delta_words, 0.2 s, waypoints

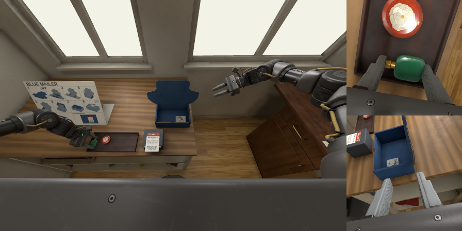R 256 501 509, -82 57 1, 1 0 100, 41. L -501 695 267, 21 98 0, 1 0 -100, 58. Base. Head 0 56. Camera 1520, 0 83 56, 100 0 0

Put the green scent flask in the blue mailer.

R right 0 L up 28 close 5 B500500500
